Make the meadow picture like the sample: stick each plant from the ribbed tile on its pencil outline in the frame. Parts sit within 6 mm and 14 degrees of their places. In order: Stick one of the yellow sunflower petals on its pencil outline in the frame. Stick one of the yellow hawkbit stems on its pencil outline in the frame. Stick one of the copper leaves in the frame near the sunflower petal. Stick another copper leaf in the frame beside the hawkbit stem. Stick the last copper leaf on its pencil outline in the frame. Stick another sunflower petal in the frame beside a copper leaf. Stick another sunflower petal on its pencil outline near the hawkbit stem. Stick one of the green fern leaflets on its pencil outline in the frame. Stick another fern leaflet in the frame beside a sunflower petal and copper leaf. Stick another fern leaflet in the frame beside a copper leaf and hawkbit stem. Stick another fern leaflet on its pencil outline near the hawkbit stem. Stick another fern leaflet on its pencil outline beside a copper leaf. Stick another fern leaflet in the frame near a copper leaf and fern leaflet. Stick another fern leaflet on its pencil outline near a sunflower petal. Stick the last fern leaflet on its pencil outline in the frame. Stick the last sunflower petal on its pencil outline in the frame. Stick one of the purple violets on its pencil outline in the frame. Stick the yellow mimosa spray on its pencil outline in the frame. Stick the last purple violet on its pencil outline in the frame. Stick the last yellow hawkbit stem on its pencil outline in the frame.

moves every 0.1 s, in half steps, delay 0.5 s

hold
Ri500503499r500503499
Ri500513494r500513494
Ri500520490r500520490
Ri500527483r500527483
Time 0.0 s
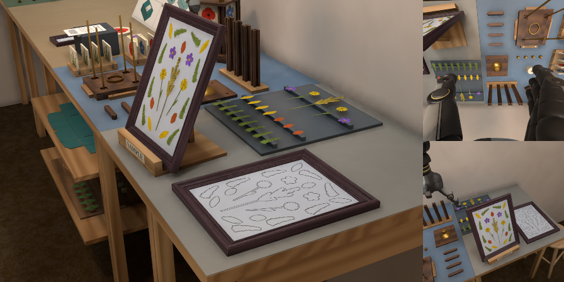C525 R483568601500600501465499594152t500408676i530590678m500590678r470590678e435435517

Ri500521485r500521485
Ri500513490r500513490
Ri500507494r500507494
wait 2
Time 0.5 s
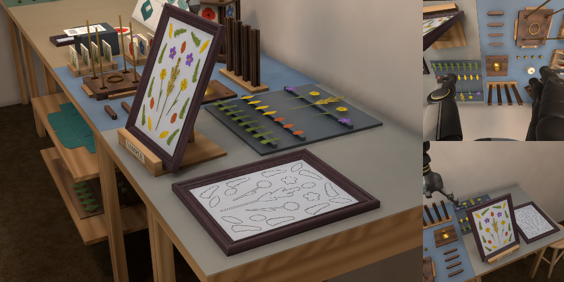C525 R483568601500600501465499594152t500407676i530611668m500590678r470611668e435435517

R504498499t500504500m500497500
R508496499t500507500m500493500
R516498497498508500500t500510500m500490500
R524506496498520500500t500510499m500490499
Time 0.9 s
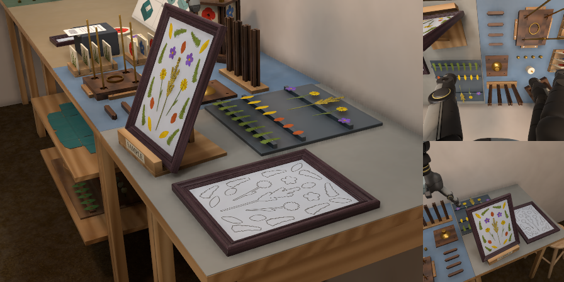C525 R483568601500600501465499594152t500407676i530624657m500590678r470624657e435435517

R529516493500534500500t500509499m500490499
R533520492500544500500t500508500m500490500
R533520490500548500500t500507500m500490500
R531522490500548498500t500506500m500490500
R528522489500548498500t500507500m500489500
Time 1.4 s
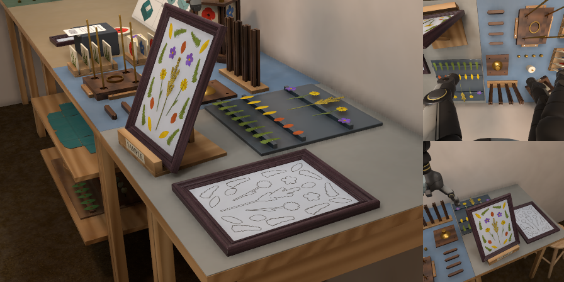C525 R485568601500600500469500595141t500416676i530625657m500581679r470625657e436436518

R525520491502548500500t500507500m500489500
R523518492502548500500t500508499m500489500
R523520490500548498500t500509499m500489500
R520520488500548498500t500509500m500489498
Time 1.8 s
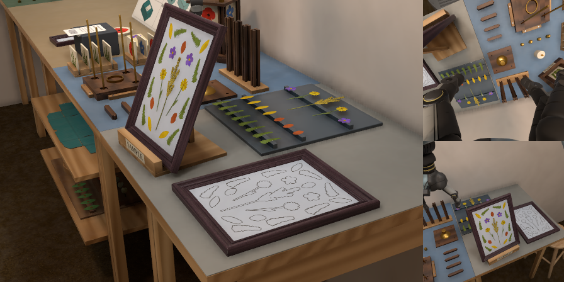C525 R492572599500600500502500600118t500426676i530625657m500568678r470625657e438439521

R521520490500548500500t500509500m500488492
R521518490500548500500t500509500m500489487
R519518490500548498500t500509500m500490485
R516518489500546498500t500509499m500491490
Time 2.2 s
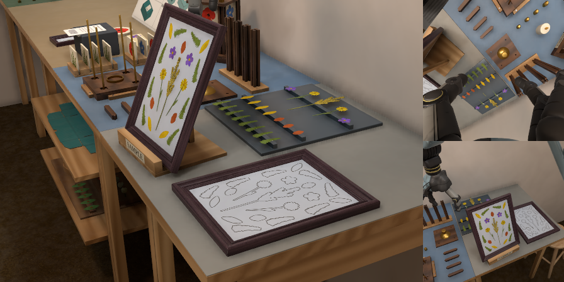C525 R498577597500600500538500592097t500434676i530625657m500554678r470625657e438441524

R518518489500548500500t500510494m500490495
R520520488500548500500t500511489m500490499
R516520489500548498500t500511485m500489500
R516518489500548498500t500510487m500495500
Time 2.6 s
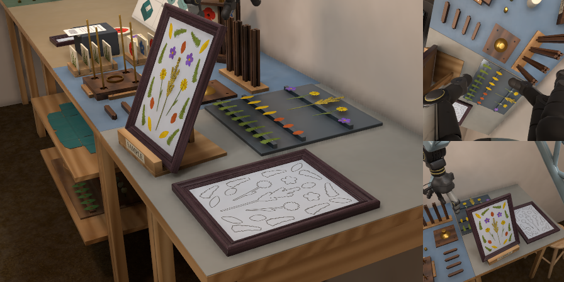C525 R503581595500600500569500572071t500444676i530625657m500538667r470625657e438443528

R516518489500548500500t500509492m500495500
R518520489500548500500t500507497m500496500
R516520489500546498500t500506500
R514520489500546498500t500505501
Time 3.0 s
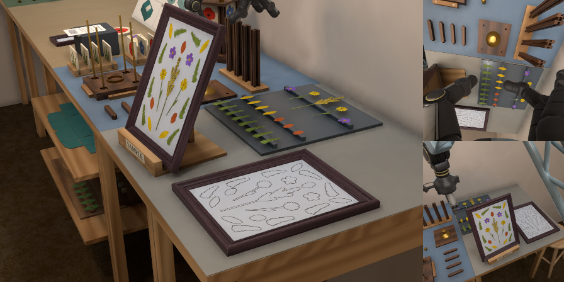C525 R507585592500600500591500542045t500458668i530625657m500526660r470625657e439446532

R514520489500548498500t500507501
R516522487500548500500
R514522487500548500500t500505500
R516522487500548498500t500505500
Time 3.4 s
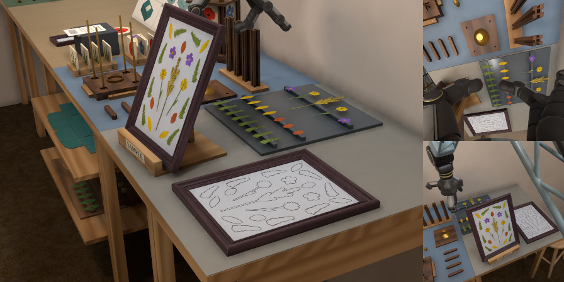C525 R510590590500600500600500506028t500469657i530625657m500520660r470625657e439449535

R516524487500548498500t500501499i500498502m500496498r500498502
R514526487500548500500t500501500i500500501m500500499r500500501
R514526487500548500500t500501499m500499499
R514528485500548498500t500502500m500502501
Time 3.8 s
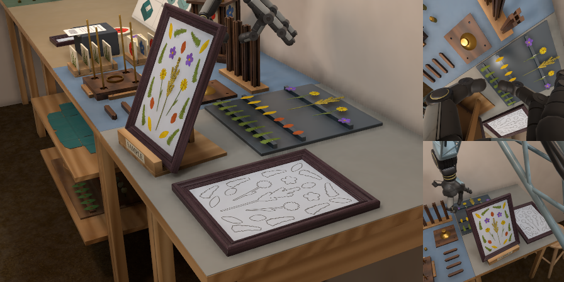C525 R514594588500600500595500470020t500475658i530625657m500519660r470625657e439452539

R512532486500548498500
R512534488500546498500t500501500i500501499r500501499
R512536488500546498500
R508534490500538500500i500502498r500502498
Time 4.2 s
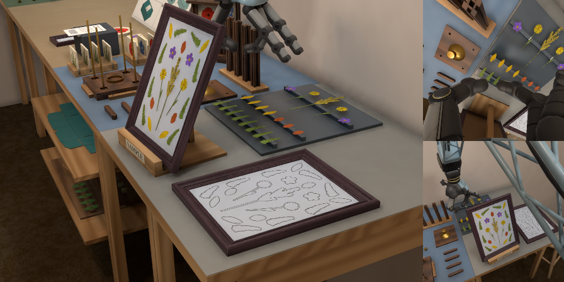C525 R517600585500600500578500437016t500478658i530625657m500517659r470625657e440456543

R505532493500528500500
R503524495500516500500
R502516498
R500508498
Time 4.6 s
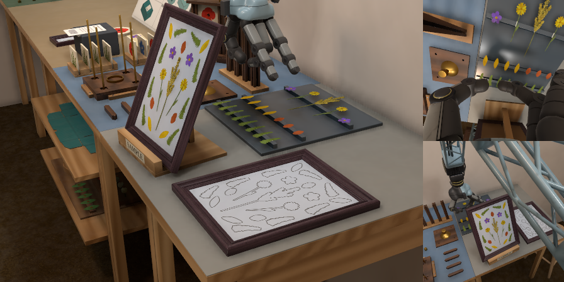C525 R520607582500600499551499414016t500479658i530623659m500518660r470623659e441462548

hold
hold
R500502500
R505518503500502498500
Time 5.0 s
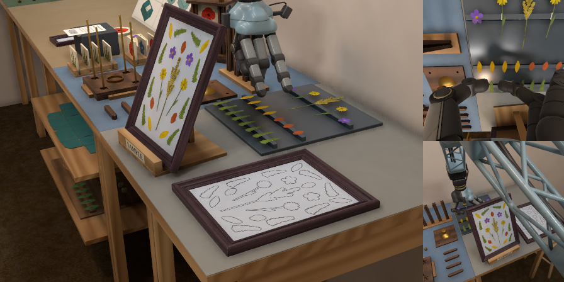C525 R521613581500600499534499406016t500479658i530623659m500518660r470623659e442466550

R509534506500504498500
R510538508
R509532506500502500500
R507522505
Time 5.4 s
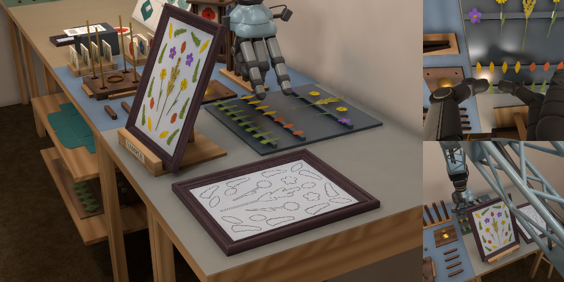C525 R521614581500600499534499406016t500479658i530623659m500518660r470623659e442466550

R505514503
R502506502
hold
hold
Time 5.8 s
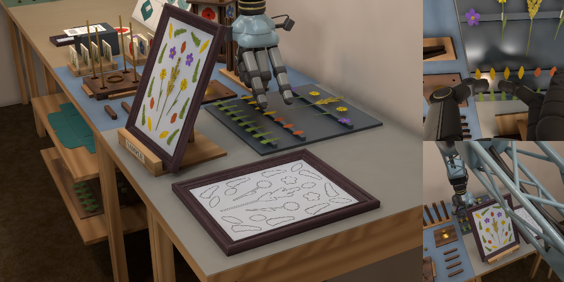C525 R523621582500600499532499405016t500479658i530623659m500518660r470623659e445472553

R500502500
R504506501
R506508501502502500500
R506506501
R504506499
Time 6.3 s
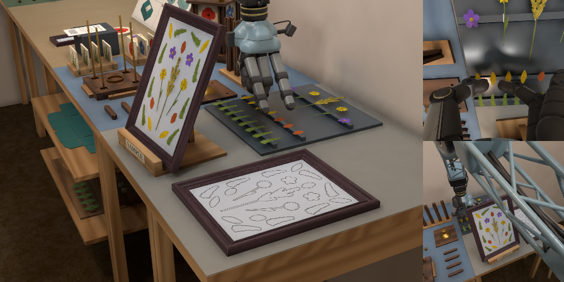C525 R523623583501600499532499405016t500479658i530623659m500518660r470623659e446474553

R500506500
R496508499
R496506499
R496506499
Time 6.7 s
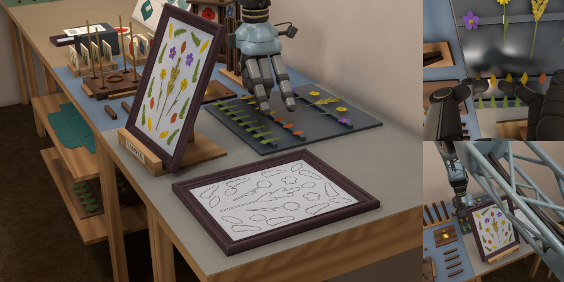C525 R525625583501600500531499405016t500479658i530623659m500518660r470623659e447475553

R496506499
R493508497
R493506497
R496506499
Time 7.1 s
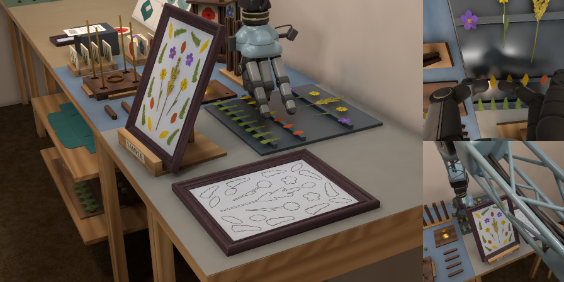C525 R524626583501600500531500405016t500479658i530623659m500518660r470623659e447476553

R496506499
R496508499
R500500500
hold
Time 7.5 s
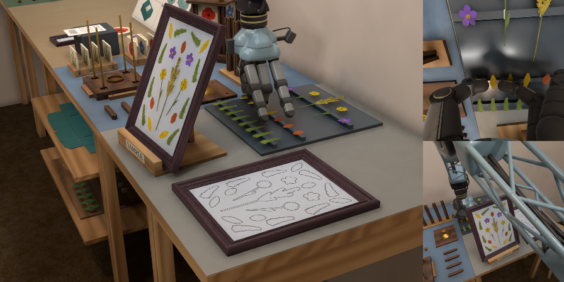C525 R523628583501600500531499405016t500479658i530623659m500518660r470623659e447476553

hold
hold
hold
Rt500500501
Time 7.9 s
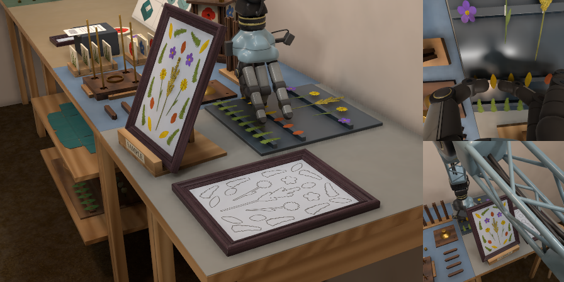C525 R523628583501600500531500405015t500480657i530623659m500518660r470623659e447476553

hold
hold
R502502500t500499501
hold
R500502498
hold
hold
R500504500
R500504500500500502500
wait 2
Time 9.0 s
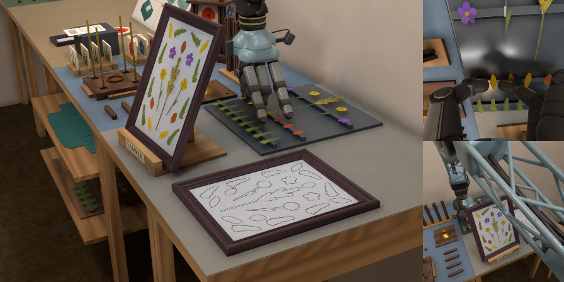C525 R523628583501600500531500405016t500479658i530623659m500519660r470623659e447476553

Rt500501501i500502498m500499501r500502498
Rt500504500m500495500
hold
Rt500504500m500495500
Rt500503500m500496500
Rt500503500m500496500
Rt500499500m500500501
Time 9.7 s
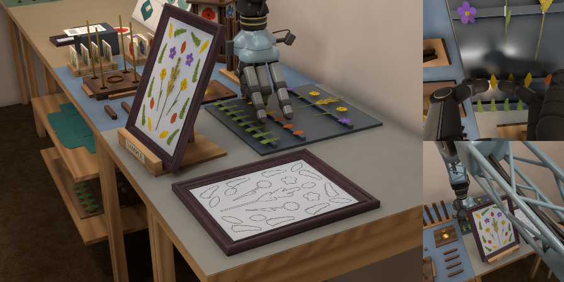C525 R523628583500600500531500405015t500480658i530622659m500518660r470622659e448476553

Ri500501499m500499499r500501499
hold
Ri500499500r500499500
R498500500m500499500
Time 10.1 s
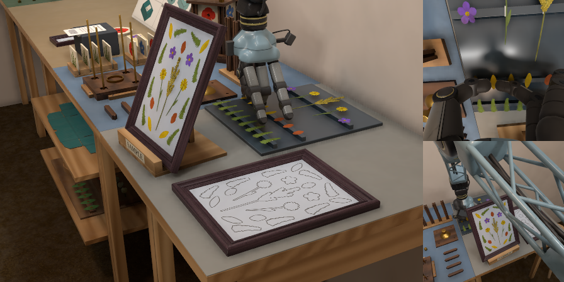C525 R523628583500600500531500405006t500484658i530622660m500513660r470622660e448476553

hold
R500498500
R500494500t500501500i500503497r500505496
R500490500
R501484496m500499500
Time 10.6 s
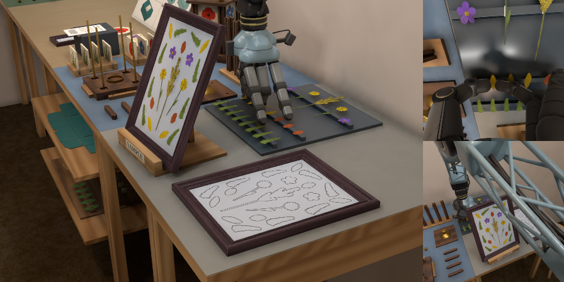C525 R523628582500600500531500405006t500483657i530618663m500513659r470618663e448476553

R504480487
R510476466500502500500
R516474442500506500500m500498499r500501499
R521476417500508500500
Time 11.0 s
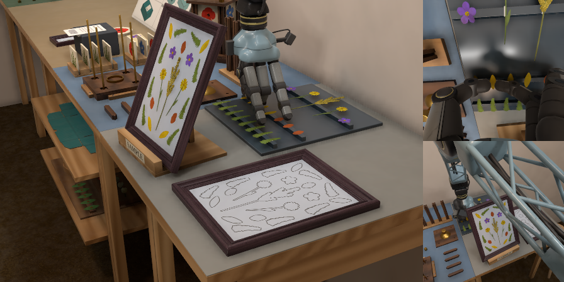C525 R523627583500600500531500405006t500483657i530616665m500512660r470617664e447475553

R526480400500512500500
R529484393498514500500
R529488391498514500500
R529492393498516500500
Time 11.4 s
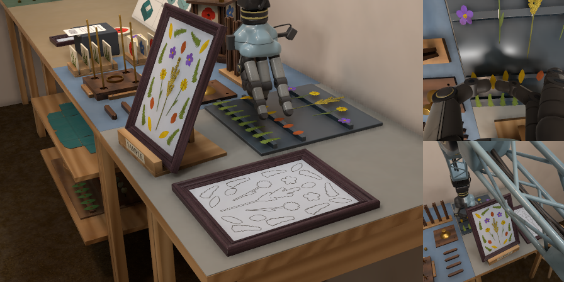C525 R524623577500600500530500405006t500483658i530615665m500512660r470619662e448471549

R529494393498516500500
R529496393498516500500
R529498393498518500500
R529500391498518500500
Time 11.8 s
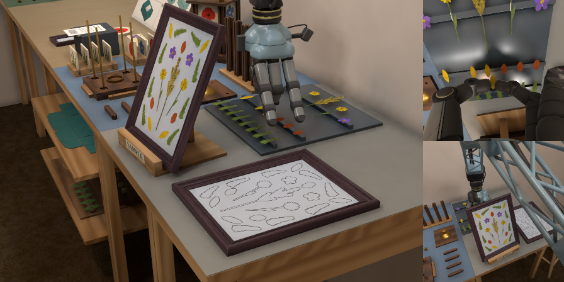C525 R530619556500600500521499402006t500483658i530615665m500512660r470618663e452466539

R529500391498518498500
R529502393498516498500
R529504393498516500500
R529508391498516500500
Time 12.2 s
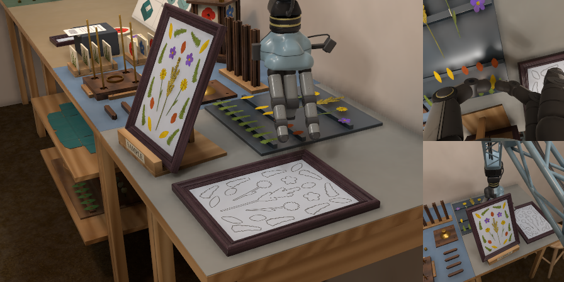C525 R537618533500600499509499400006t500483658i530615665m500512660r470618663e458464528

R529510393498514500500
R528514397498512500500
R525522406498512500500
R521528425
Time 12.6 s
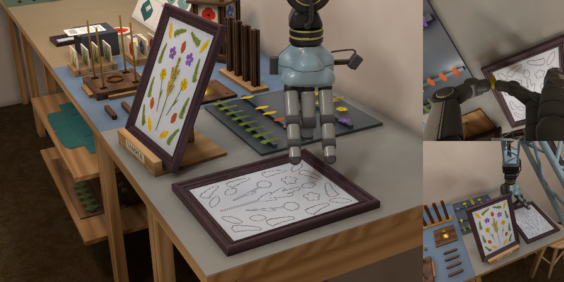C525 R544618509500600498496498400006t500483658i530615665m500512660r470618663e465466518

R513530449500504498500
R507524472
R502516489
R500508498
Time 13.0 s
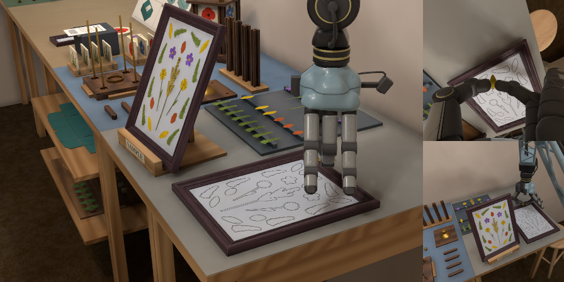C525 R550621486499600496485496401006t500483658i530615665m500512660r470618663e472471507

hold
hold
R498508500
R496514501
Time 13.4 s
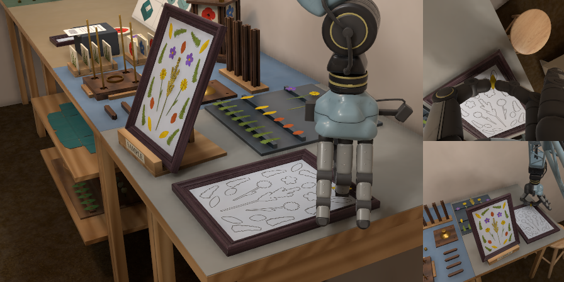C525 R553627476499600496482496402006t500483658i530615665m500512660r470618663e476475503

R498514500
R500508500
R500504500
hold
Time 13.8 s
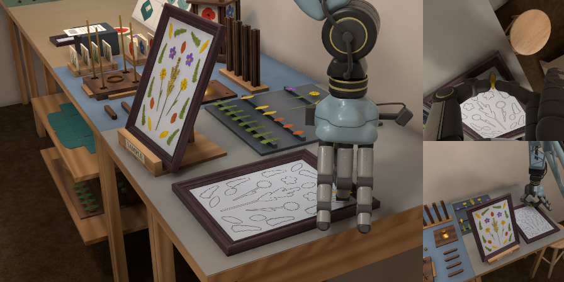C525 R553628476500600496482496402006t500483658i530615665m500512660r470618663e476476503

hold
Ri500505496m500499499r500502498
R500502500i500502499m500499500r500501499
R500500500t500499500i500501500m500501500r500501500
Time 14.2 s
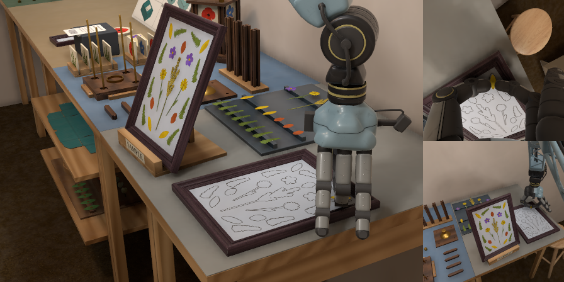C525 R552630476500600496482496402006t500483658i530615665m500512660r470618663e477477503

R498498502
R500498510504500501500t500498500i500499501m500502500
R501500518510500500500t500496500i500504497m500506500r500505496
R502500520512502498500i500507494r500506495
R501500518511502496500t500498500r500505496
